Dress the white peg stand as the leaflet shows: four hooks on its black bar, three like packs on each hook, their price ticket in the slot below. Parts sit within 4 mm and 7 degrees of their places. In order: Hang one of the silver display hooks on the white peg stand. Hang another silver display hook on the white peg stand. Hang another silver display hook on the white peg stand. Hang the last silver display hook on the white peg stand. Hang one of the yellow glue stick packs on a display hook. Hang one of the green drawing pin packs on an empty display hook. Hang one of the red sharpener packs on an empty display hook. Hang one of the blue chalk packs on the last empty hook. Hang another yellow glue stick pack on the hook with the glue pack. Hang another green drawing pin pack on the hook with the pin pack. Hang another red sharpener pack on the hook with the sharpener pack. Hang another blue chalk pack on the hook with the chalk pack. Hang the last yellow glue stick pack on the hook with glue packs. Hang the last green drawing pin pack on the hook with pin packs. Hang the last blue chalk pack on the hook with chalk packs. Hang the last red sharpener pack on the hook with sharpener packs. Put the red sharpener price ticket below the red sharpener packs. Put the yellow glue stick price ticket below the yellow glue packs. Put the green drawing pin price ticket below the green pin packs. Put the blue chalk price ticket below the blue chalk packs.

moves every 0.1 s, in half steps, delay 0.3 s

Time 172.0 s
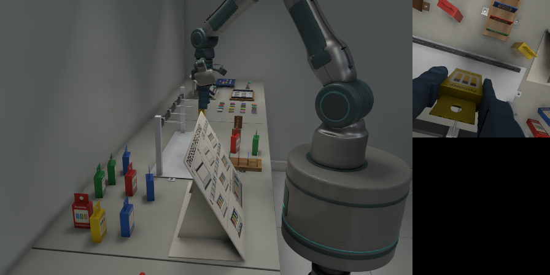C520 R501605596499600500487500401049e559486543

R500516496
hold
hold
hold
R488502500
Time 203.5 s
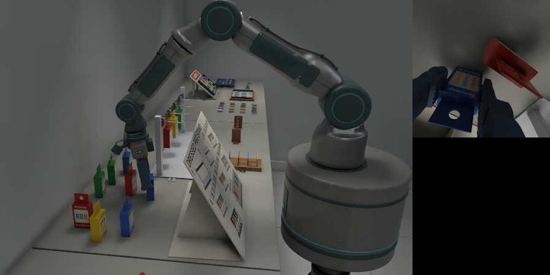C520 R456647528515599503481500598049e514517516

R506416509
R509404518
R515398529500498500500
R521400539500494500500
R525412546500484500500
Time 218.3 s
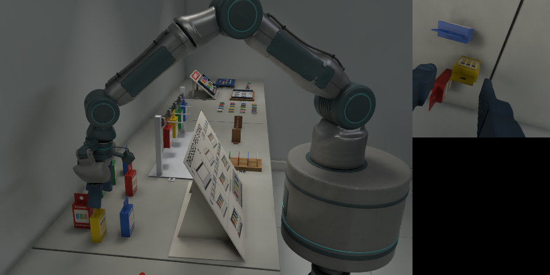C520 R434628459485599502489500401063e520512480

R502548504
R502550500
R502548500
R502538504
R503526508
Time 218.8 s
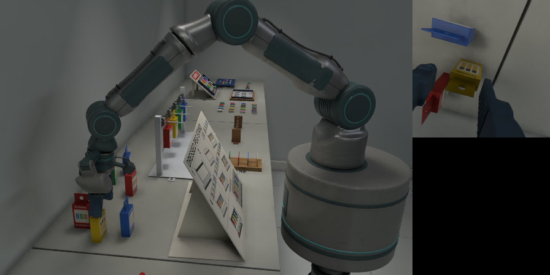C520 R434636460485599502490500401063e517516480

R505512508
R502502504
hold
hold
R504496502500500500480
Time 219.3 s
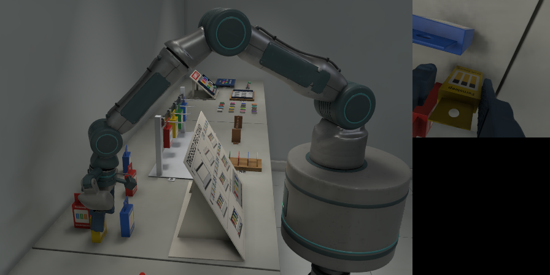C520 R434647461485599502490500401063e514521479

hold
hold
hold
hold
hold
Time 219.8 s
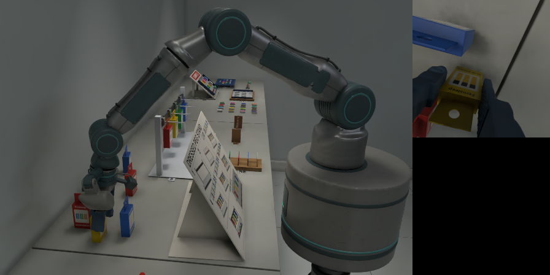C520 R434647461485599502490500401050e514521479

R502482500500500500490
R502464502
R505446506
R509436513
R517424530
R527420552
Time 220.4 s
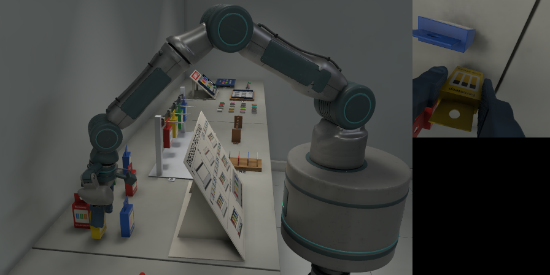C520 R434642461485599502490500401049e516519479

R537428571
R545442584
R547450590
R549452592
R551454591
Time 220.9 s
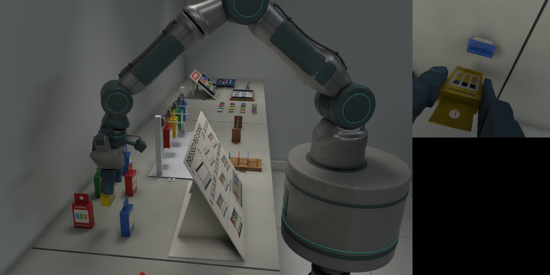C520 R440624473484599501490500401049e525504487

R551454593
R549456594
R549456594
R549458594502502498500
R552460595
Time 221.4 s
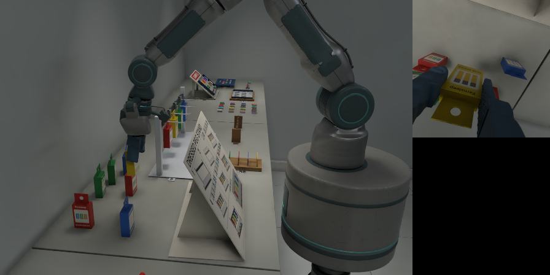C520 R452613495484599501490499401049e538490499

R552464597
R550466597
R550470597
R552472597
R552474597502502500500
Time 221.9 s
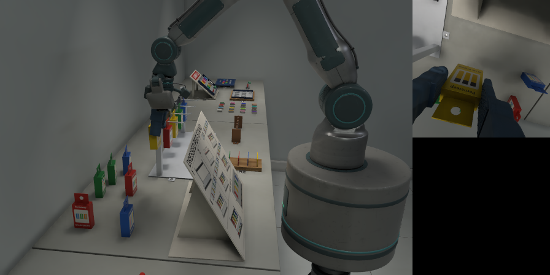C520 R465602520485599501489500401049e551481510

R553478599
R553482599
R551482599
R551486599
R553488599
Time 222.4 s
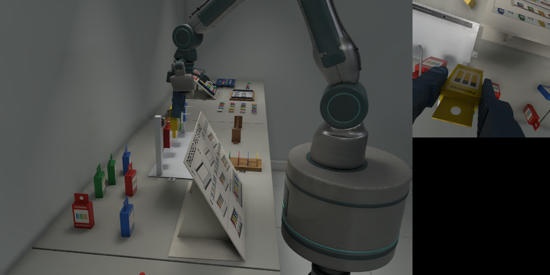C520 R480595549484599501489499401049e562477518

R551492599
R551498599
R547516597
R542538592502502500500
R530562575
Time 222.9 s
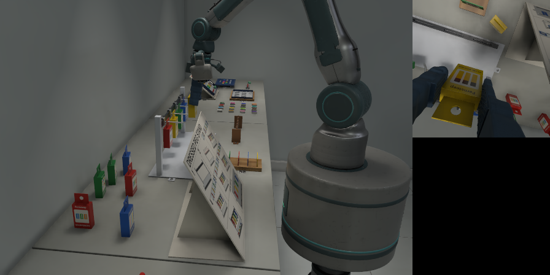C520 R494593575484599501489499401049e568476526

R518580554
R506582532
R500574514
R498556504
R498538500
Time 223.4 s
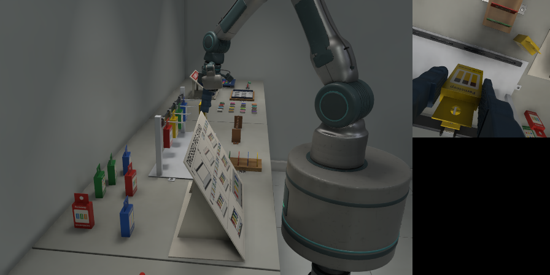C520 R502607595484599501488499401049e565482540

R500518498
hold
hold
hold
hold
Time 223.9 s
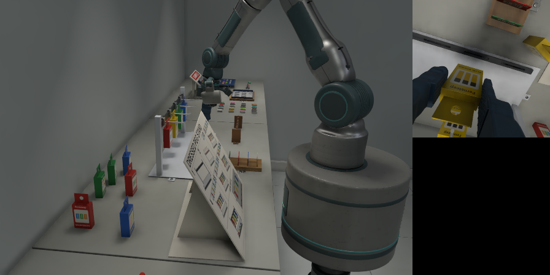C520 R502619597484599502488500401049e559488547

hold
R499498494
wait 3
R486496500500500502500
R470496502500500504500
R462498503501500506500
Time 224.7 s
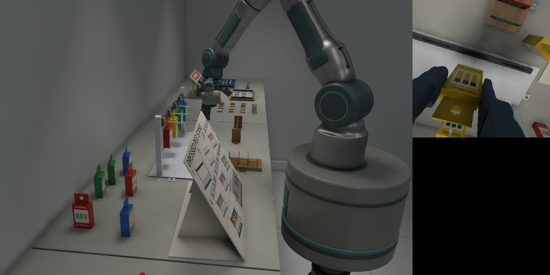C520 R502619596484599502488500401049e559488546

R464500502501500506500
R472502499
R478504499
R482504500
R484504500
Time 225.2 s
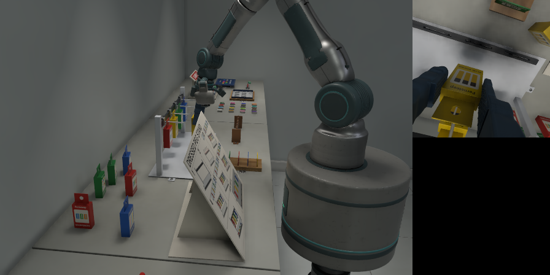C520 R494619597482598502488500401049e555490547

R480504500
R476504501
R468502502
R464500502
R468498502500498502500
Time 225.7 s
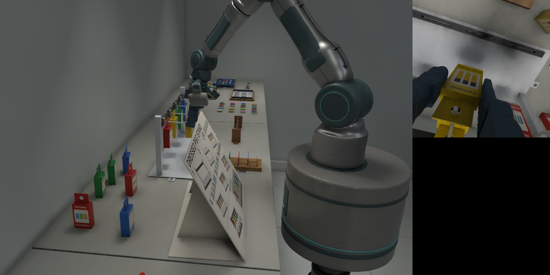C520 R489621598481598502488500401049e552493549

R478498501
hold
hold
hold
hold
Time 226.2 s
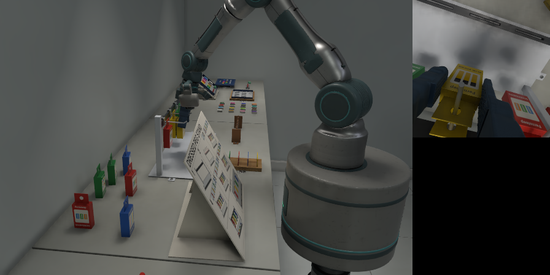C520 R481622599481598502489499401049e547497550

R500498498500502500514
hold
hold
hold
hold
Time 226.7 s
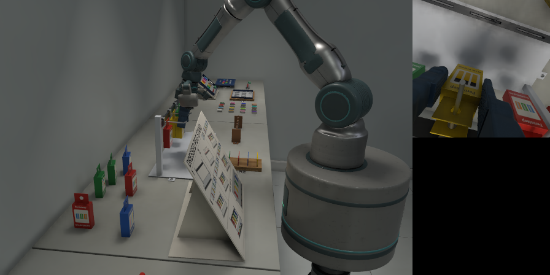C520 R480622599480598502488499401049e547497550

hold
R501484494
R501468492
R501448492
R499436490
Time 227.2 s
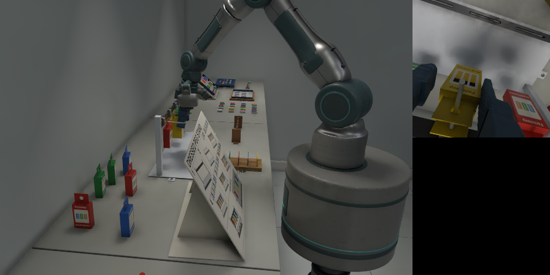C520 R480622599481598502488499401063e547497550

R490418481
R478410468
R463420446500498498500
R449438428500496498500
R440462414500494498500
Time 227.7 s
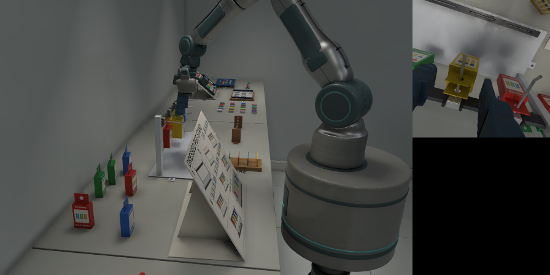C520 R478606596480598502488499401063e551491544

R436482410500494498500
R435500408500494498500
R434508407498494500500
R437516407498492500500
R438522410500492500500
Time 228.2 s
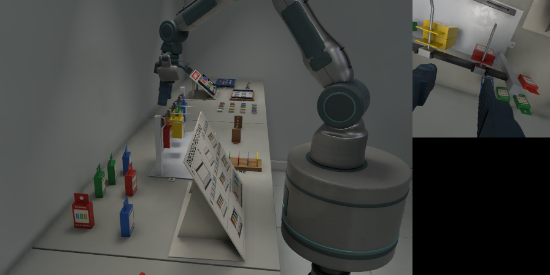C520 R464595578482598502491500400063e549487534

R438530411500494500500
R437534412500494500500
R440540416498494500500
R443546417498494500500
R444550418500494500500
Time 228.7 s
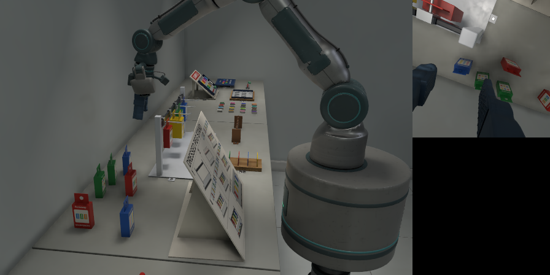C520 R445601551484599501498500400063e538493525

R443550420500492500500
R445548425
R452544432500496500500
R462542446
R474544461498498502500
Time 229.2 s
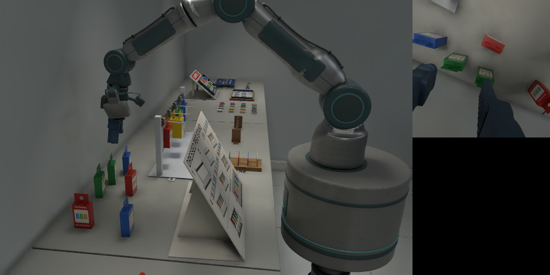C520 R428615529486599500504500400063e523505517

R487540479
R496532494
R502516500
hold
hold
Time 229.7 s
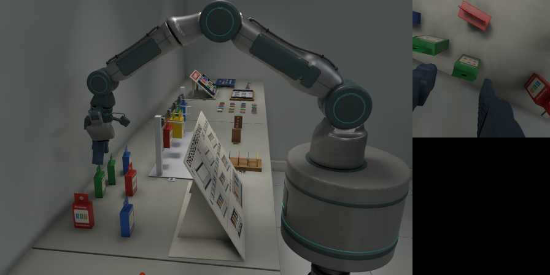C520 R420627518486599499505500400063e514517511

hold
R502498502
hold
R504498504
hold
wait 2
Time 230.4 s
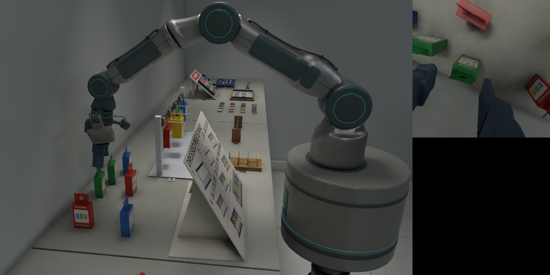C520 R420628518485599499505500400063e513518511

R502514502
R502530504500502500500
R502544504
R502548502500502502500
R502552500
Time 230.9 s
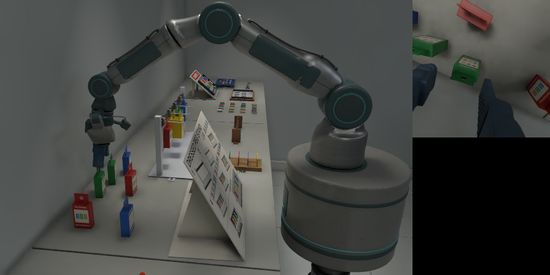C520 R420629519485599499505500400063e513519512

R502548502
R502538504
R502524508
R504510506
R504502502
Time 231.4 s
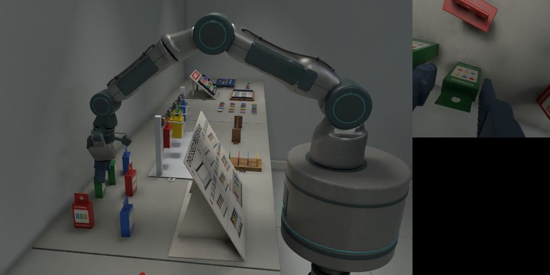C520 R420642519485599499504500400063e509526512

hold
hold
hold
R502496500
hold
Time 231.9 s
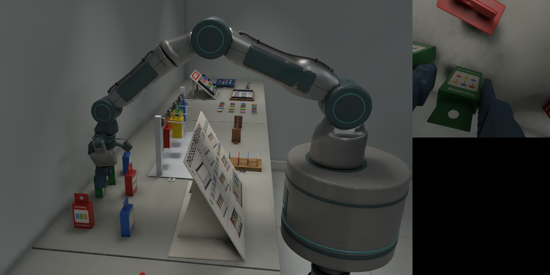C520 R420647520485599499504500400063e508528513

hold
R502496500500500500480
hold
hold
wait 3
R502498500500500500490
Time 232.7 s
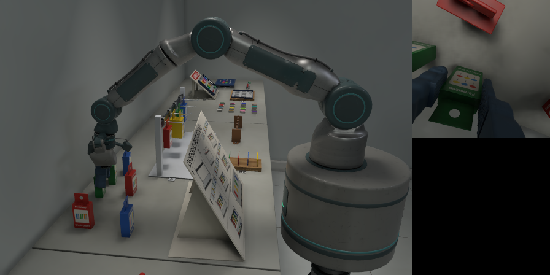C520 R420647520485599499504500400049e508528513

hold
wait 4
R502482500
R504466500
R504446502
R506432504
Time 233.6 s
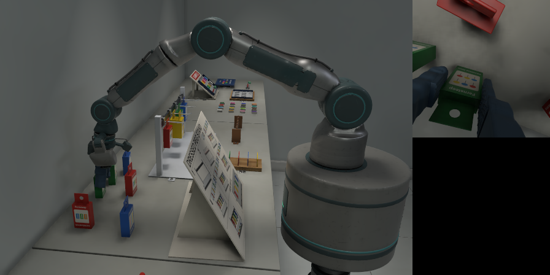C520 R420647520485599499504500400049e508528513

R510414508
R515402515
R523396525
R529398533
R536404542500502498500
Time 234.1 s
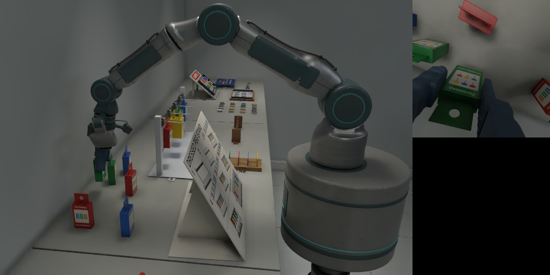C520 R421630521485599499504500400049e513519513

R544410548
R552418558500504500500
R558426564500504500500
R562436572500504498500
R565444575502504498500
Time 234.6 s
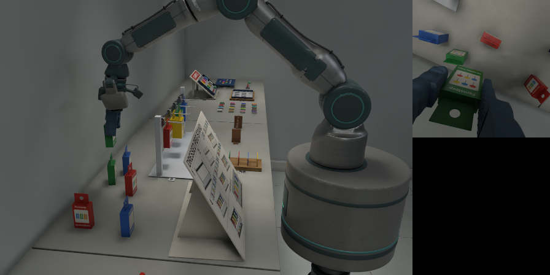C520 R430604532485599499503500400049e525503516

R565452577
R568456576500504498500
R570464580500504498500
R571472581502504500500
R573480581502504500500
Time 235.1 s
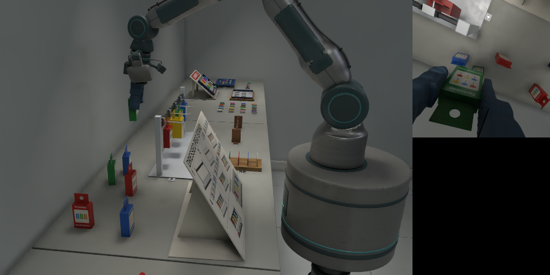C520 R447589551485599500500500400049e540491522

R574486582502504498500
R572494584500504498500
R571502584500504500500
R571510581502504500500
R574518578502504498500
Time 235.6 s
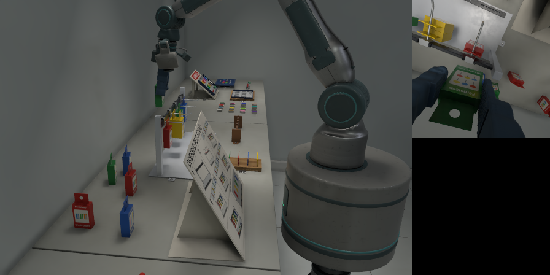C520 R466583573485599500496500400049e552484529

R572524578502504498500
R569530578502506500500
R568532578
R569536577502504498500
R567538574502504498500
